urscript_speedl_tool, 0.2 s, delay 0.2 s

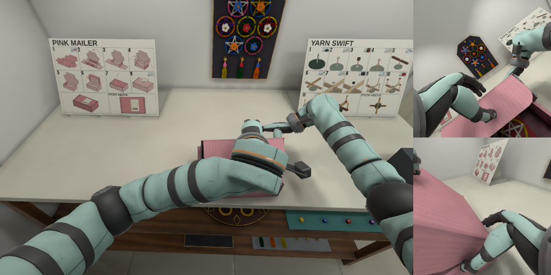R 173 470 401, -43 68 -59, -68 18 71, 81, tips 13 -9 102, 17 82 106, 3 90 105. L 113 349 319, 19 91 38, 3 38 -93, 40, tips 13 -13 105, 18 -65 105, 4 -66 105. Base. Head 0 35. Camera 1318, 0 72 70, 100 0 0

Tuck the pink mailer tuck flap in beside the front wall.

speedl(in_tool([0.000, 0.000, 0.000, 0.00, 0.00, 0.00]), a=5) # right
rq_move(40) # right
set_thumb([0.000, 0.000, 0.000]) # right
set_index([0.000, 0.000, 0.000]) # right
set_middle([0.000, 0.000, 0.000]) # right
speedl(in_tool([-0.006, -0.008, 0.031, -0.50, -0.02, -0.10]), a=5) # left
rq_move(127) # left
set_thumb([0.000, 0.000, 0.000]) # left
set_index([0.000, 0.000, 0.000]) # left
set_middle([0.000, 0.000, 0.000]) # left
set_base([0.000, 0.000, 0.00])
set_head([0.00, 0.00])
